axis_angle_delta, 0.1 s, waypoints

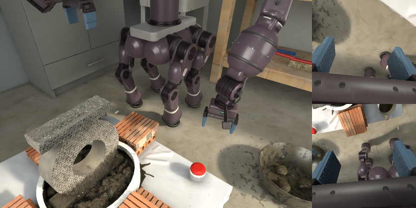R 621 103 568, 0 0 -100, 0 -100 0, 94. L 402 554 215, -3 -6 -100, 33 -94 5, 94. Camera 1028 761 748, -63 -52 -58, -64 77 0

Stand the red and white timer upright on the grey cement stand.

right position: 0.0 0.0 -0.1; rotation: 0.28 0.96 0.01 0.8
left position: 1.2 -0.4 -2.4; rotation: 0.79 -0.43 -0.44 4.3
